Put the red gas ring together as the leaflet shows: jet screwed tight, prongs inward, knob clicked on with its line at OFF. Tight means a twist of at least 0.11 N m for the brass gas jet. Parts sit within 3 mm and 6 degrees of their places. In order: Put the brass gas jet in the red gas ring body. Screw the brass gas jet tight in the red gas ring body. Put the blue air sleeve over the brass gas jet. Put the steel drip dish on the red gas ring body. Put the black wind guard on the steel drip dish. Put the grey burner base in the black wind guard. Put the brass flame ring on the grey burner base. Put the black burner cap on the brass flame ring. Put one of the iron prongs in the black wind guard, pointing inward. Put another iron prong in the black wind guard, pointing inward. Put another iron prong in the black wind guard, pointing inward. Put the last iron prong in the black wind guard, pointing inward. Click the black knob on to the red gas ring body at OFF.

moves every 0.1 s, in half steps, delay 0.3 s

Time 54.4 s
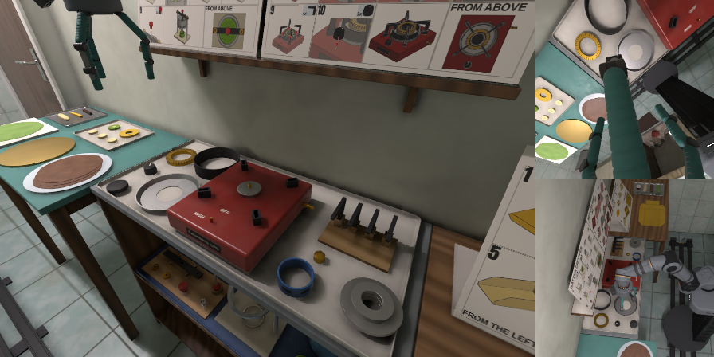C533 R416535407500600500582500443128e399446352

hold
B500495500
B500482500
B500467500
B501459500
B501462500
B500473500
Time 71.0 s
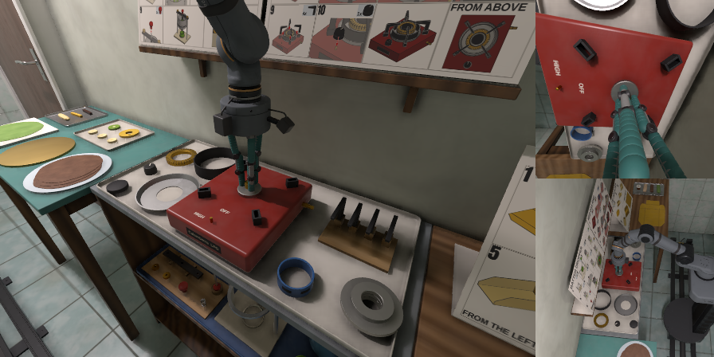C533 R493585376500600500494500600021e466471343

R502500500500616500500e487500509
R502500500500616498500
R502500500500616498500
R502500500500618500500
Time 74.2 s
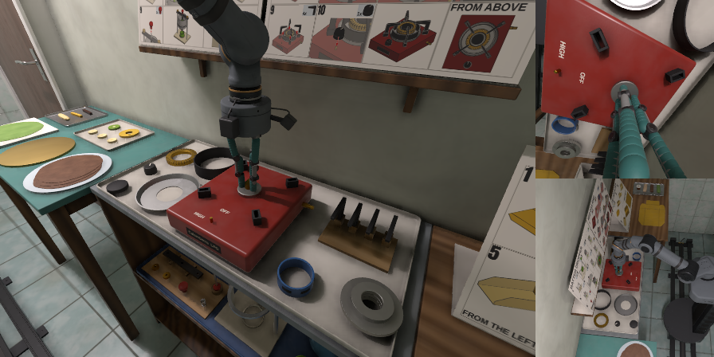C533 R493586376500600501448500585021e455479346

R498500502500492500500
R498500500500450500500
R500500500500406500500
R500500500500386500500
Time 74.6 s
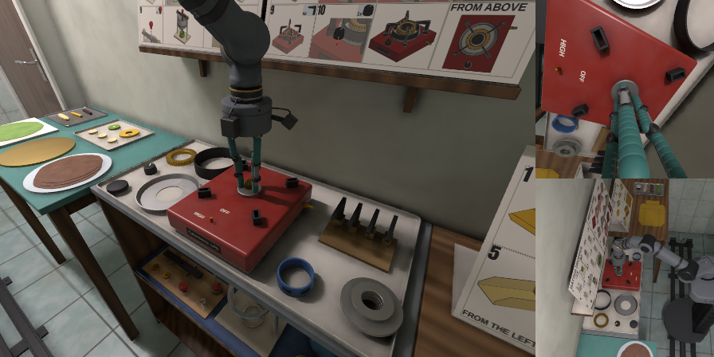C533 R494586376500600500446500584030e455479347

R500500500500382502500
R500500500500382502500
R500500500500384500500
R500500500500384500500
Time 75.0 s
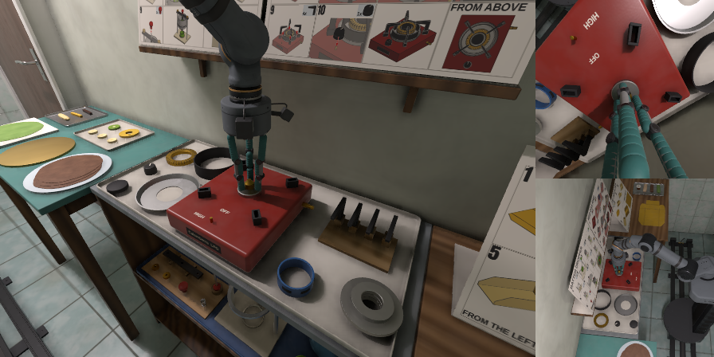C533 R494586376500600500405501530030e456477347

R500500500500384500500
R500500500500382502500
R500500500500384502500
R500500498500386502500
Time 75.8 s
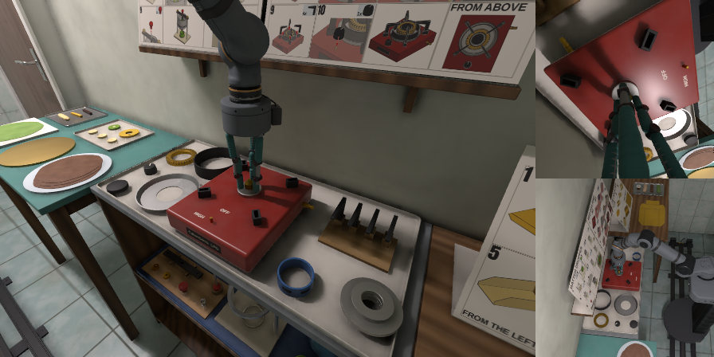C533 R494586376501600499492499400030e460473347

R500500500500384502500
R500500500500384500500
R500500500500384500500
R500500500500384502500
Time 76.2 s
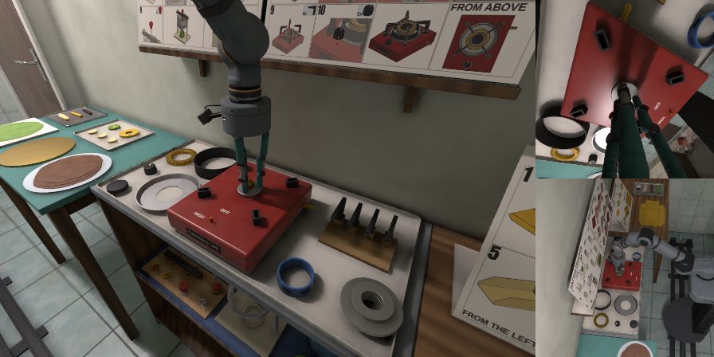C533 R494586376501600500573500432030e463472346

R500500500500384502500
R500500500500384500500
R500500500500384500500
R500500500500384500500
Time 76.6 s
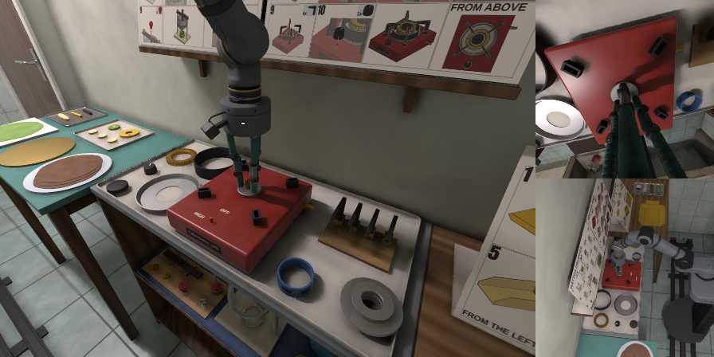C533 R494586376500600500599500514030e464471345

R500500500500382502500
R500500500500384502500
R500500500500384500500
R500500500500382500500
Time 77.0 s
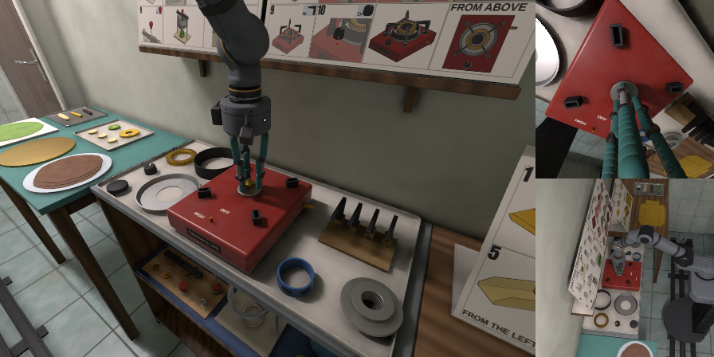C533 R494586376501600500551499586030e466471344

R500500500500392500500
R500500500500434500500
R500500500500478500500
R500500500
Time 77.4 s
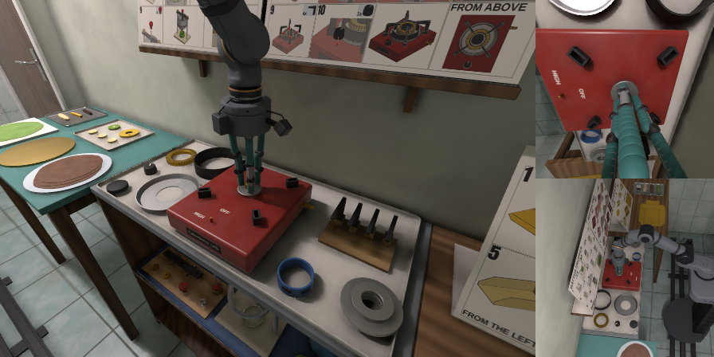C533 R494586376500600500465500594030e467472342

hold
R500500500500502500470
hold
R500500500
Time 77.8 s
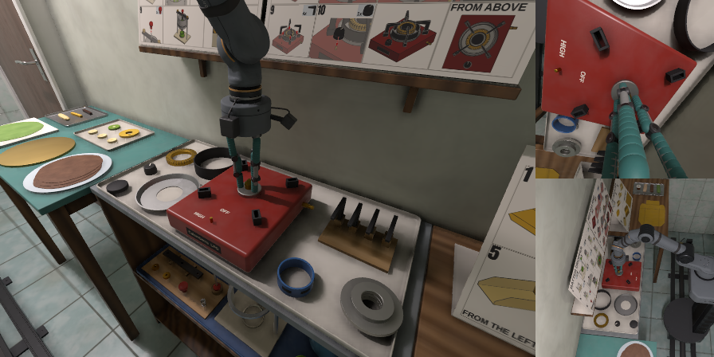C533 R494586376500600500447500585030e467472342

hold
hold
hold
R502500500500508500500
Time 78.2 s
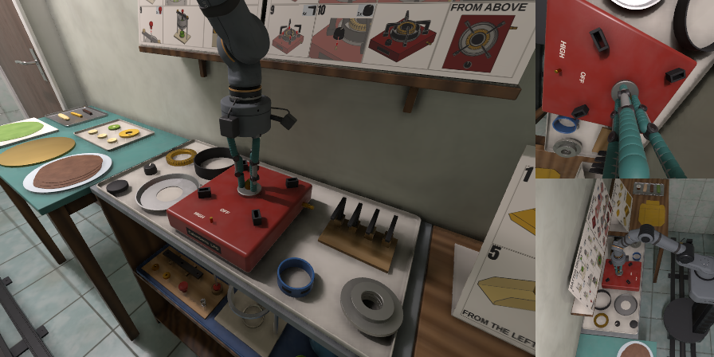C533 R493586376500600500448500585022e467472342

R502500500500550500500
R502500500500594500500
R502500500500612500500e491496509
R502500500500616500500
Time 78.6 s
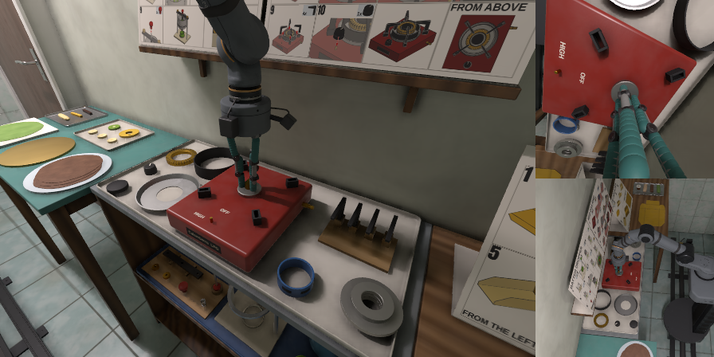C533 R493586376500600500454500589021e467472343

R502500500500616500500
R502500500500618500500
R502500500500616500500
R502500500500616498500
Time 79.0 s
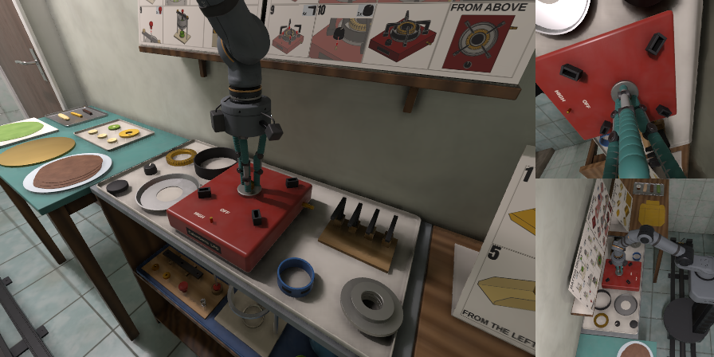C533 R493586376500600500537500593021e465471344

R502500500500618498500
R502500500500616500500
R502500500500616500500
R502500500500616498500
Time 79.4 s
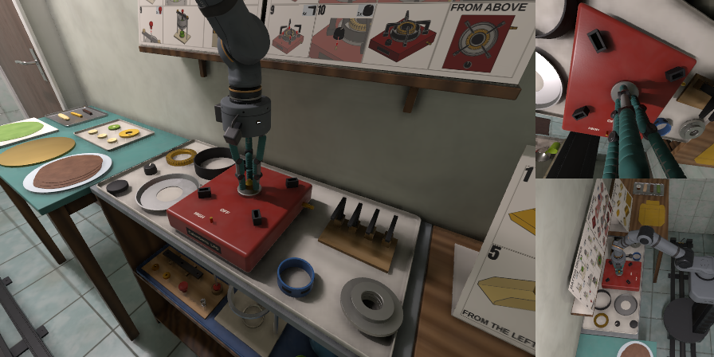C533 R493586376500600500596500529021e464471345

R502500500500616498500
R502500500500616498500
R502500500500616498500
R502500500500616498500
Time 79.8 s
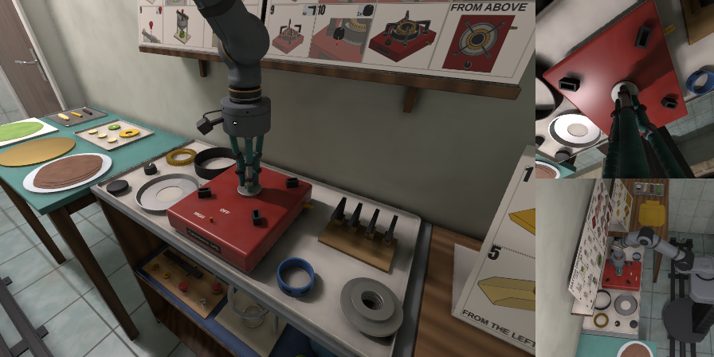C533 R493586376500600500582500443021e462472346

R504500500500616498500
R504500500500616498500
R504500500500616498500
R502500500500618500500
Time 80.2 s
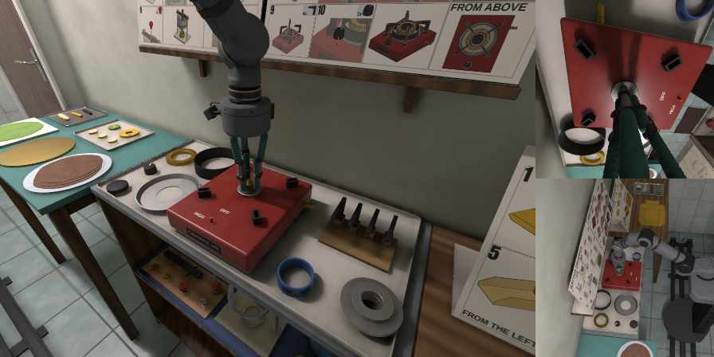C533 R493586376500600500507500400021e460473346

R502500500498618498500
R502500500498616498500
R502500498500616500500e488514499
R502500498500616500500
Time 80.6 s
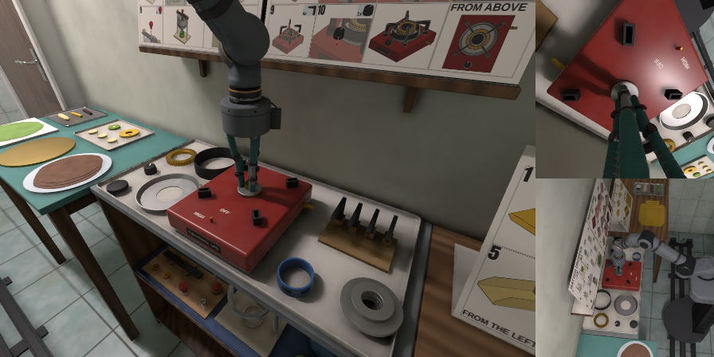C533 R493586376500600500426500433021e458475347

R502500498498616498500
R502500498498618498500
R502500498498616500500
R502500498498608500515
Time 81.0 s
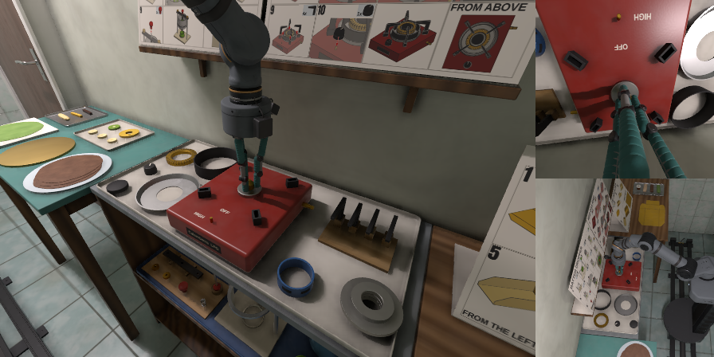C533 R493586376500600501401500515021e456477347

R502500498498568500509
hold
hold
R496500502500494500500
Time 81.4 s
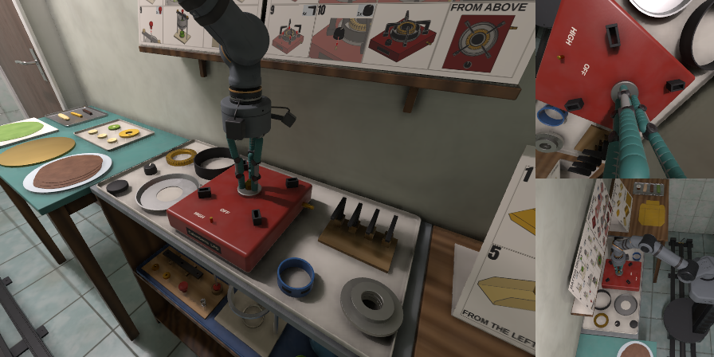C533 R494586376500600501443500582024e455479346

R496500502500470500500
R498500500500448500470
R502500500500462500500
R502500500500486500500
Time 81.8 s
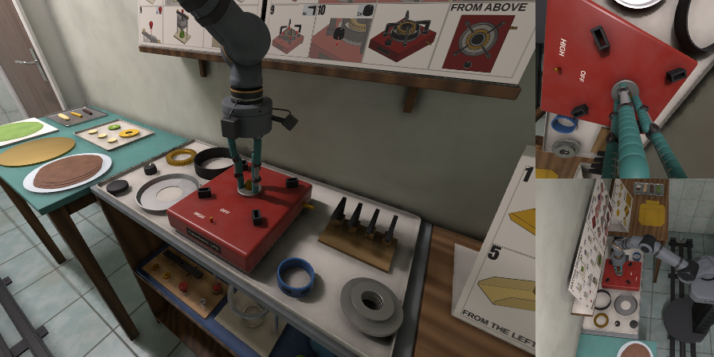C533 R494586376500600500443500582030e455479346

hold
hold
hold
R502500498500506500500
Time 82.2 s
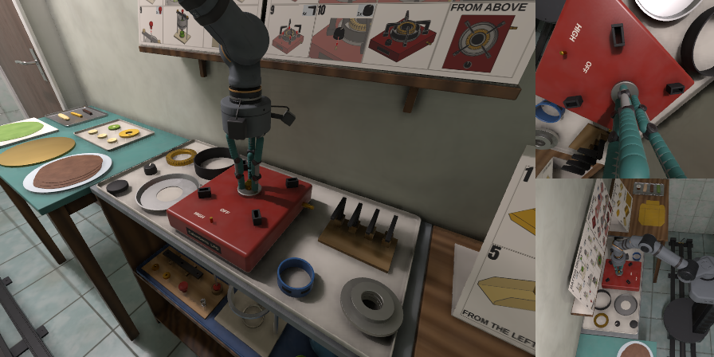C533 R493586376500600500426500567022e455478347

R502500498500530500500
R502500498500552500500
R502500498498540498500
R502500498498516498500
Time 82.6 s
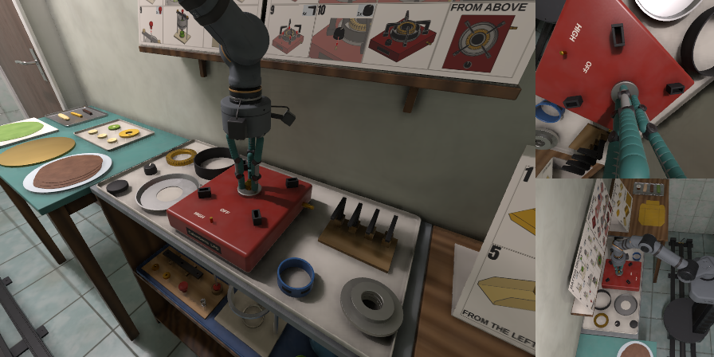C533 R493586376500600500429499571021e455479346

hold
hold
R502500498500502500514
R502500498500502500512
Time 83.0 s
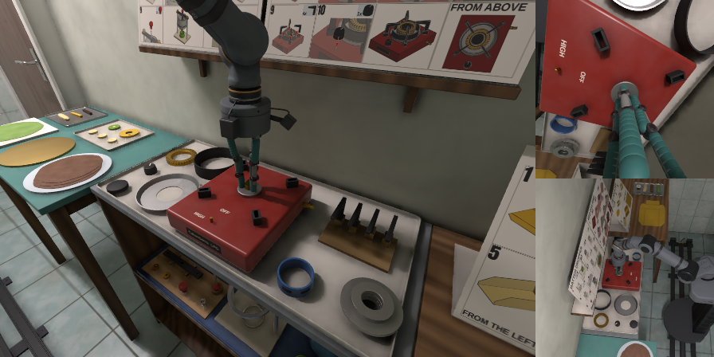C533 R493586376500600500446500584021e454479346

hold
hold
hold
R498500502
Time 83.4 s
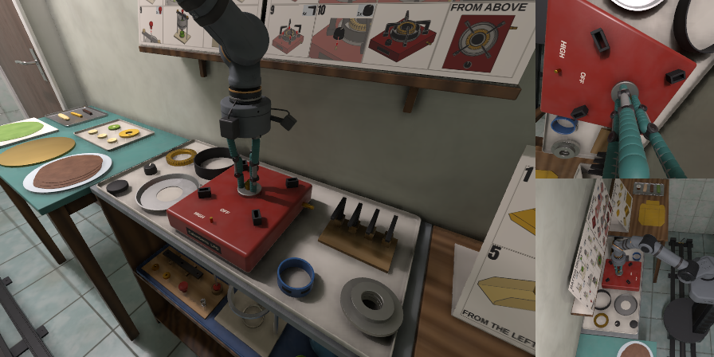C533 R494586376500600501447500585031e455479346

R498494502
R500484500
R500470498500494500500
R503456492500482500500
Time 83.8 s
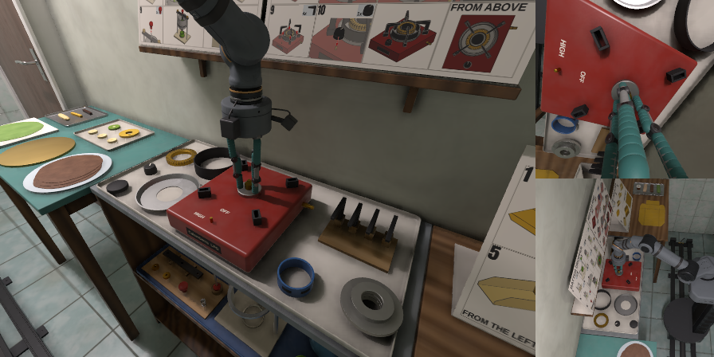C533 R494586376500600500447500585033e454479346

R512462475498464500540
R524482448498444500540
R536498424500428502540
R541500411500422502540
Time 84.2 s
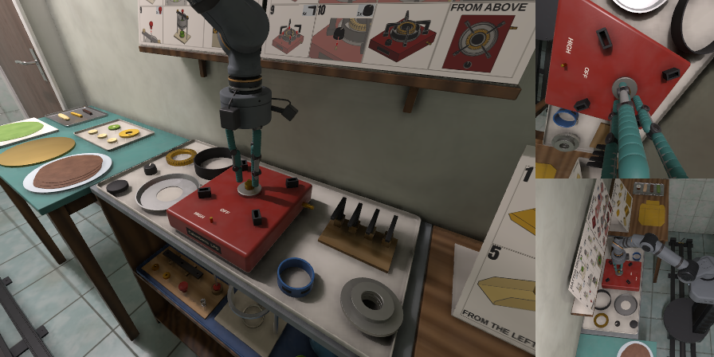C533 R494578375501600501439500579033e454473344

R543500403500420500538
R543500403500420500500
R543502401500420502500
R543504401500418502500
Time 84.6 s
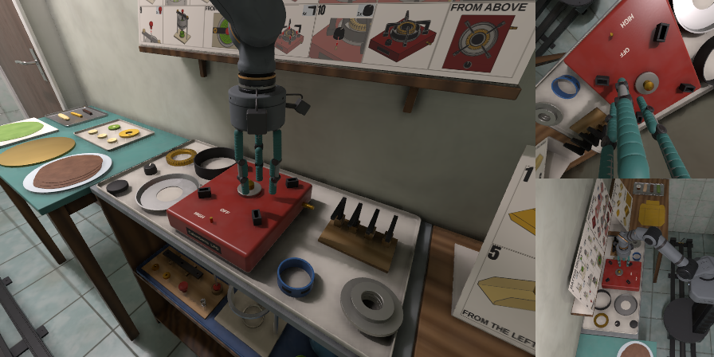C533 R502577358501600500406500535059e461468333

R541518409500420500500
R536536416498424500500
R527554440498438500500
R514568469500460500500
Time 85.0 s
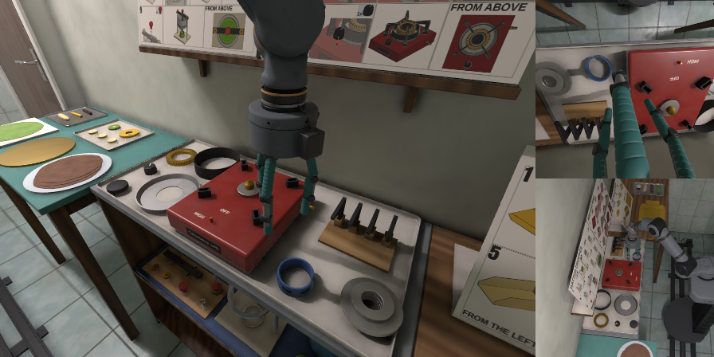C533 R512578336500600501403500474084e471466321

R505560488500478498500
R502540496500488498500
R500522498500494500500
hold
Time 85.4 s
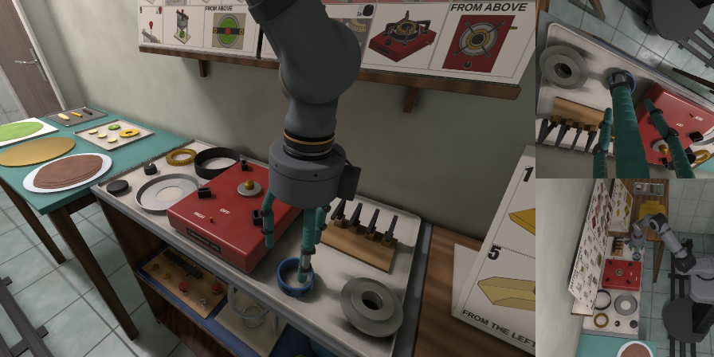C533 R517591325499600500421500438084e479474316

hold
hold
hold
hold
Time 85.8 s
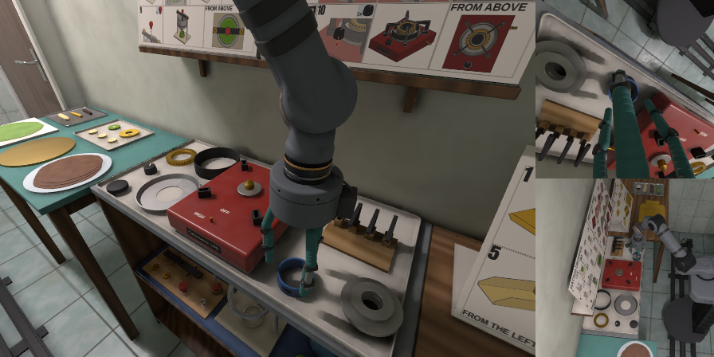C533 R517595324500600500424500435084e480476316

R502512500
R504524500
R502528500
R502526500500500498460
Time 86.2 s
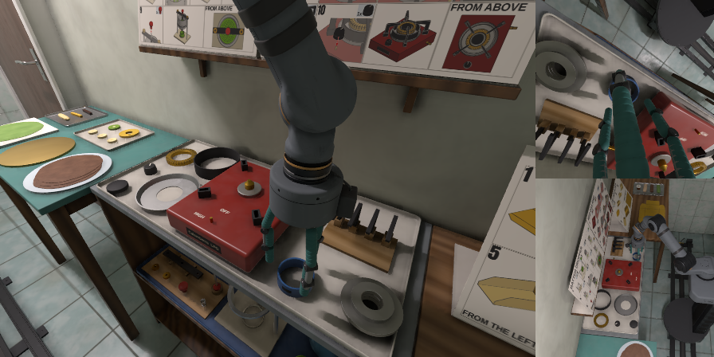C533 R517595324500600500424500435084e481477316

R500516500500500498460
R500504500500500500460
R500500500500500500460
R500500500500500500460
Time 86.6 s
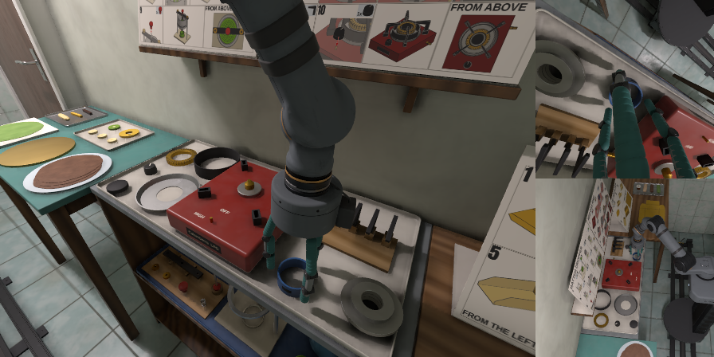C533 R518601324500600500424500435081e482481317

R500500500500500500460
R500500500500498500490
R500500500500498500490
R500498500500500500490
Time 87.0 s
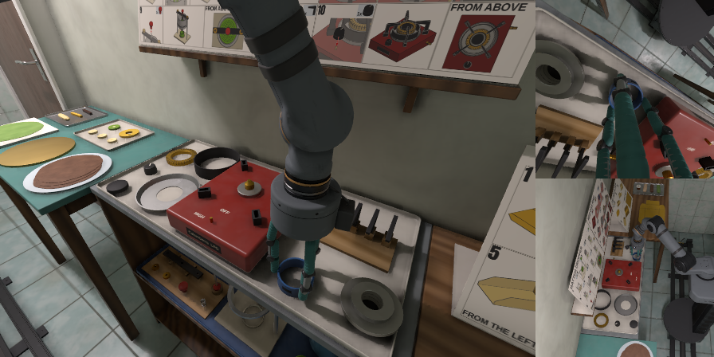C533 R518601324500600500424500435067e482481317

R500488500
R498472504
R491448517
R484430533
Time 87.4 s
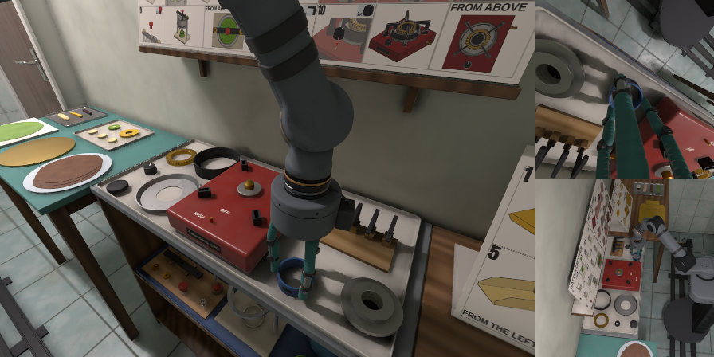C533 R518601324500600500424500435067e482480317

R476414550
R471408564
R464412574
R460424583
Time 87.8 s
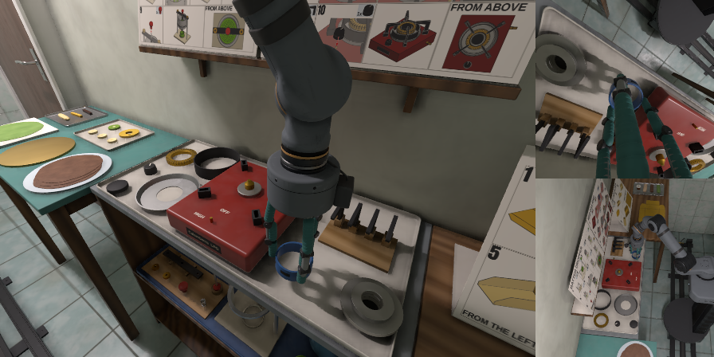C533 R515588329501600500424501435067e474469320

R455452595498502500500
R452484607
R450512611
R452526607
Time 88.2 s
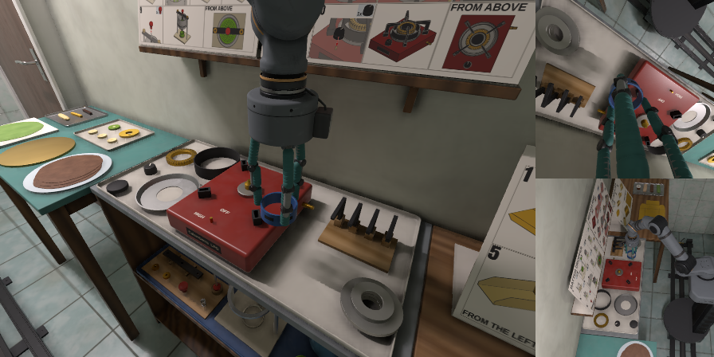C533 R507570346501600500424501435067e462461328

R459534587502500500500
R469536566
R485534537
R497530512
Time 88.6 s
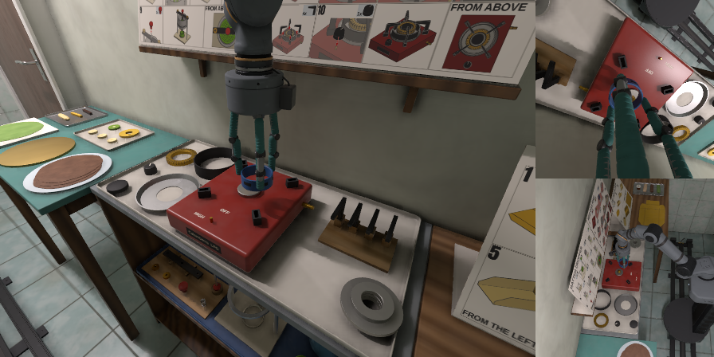C533 R496573370501600499424499435067e456467342

R502520500
R500510496
hold
R500500500
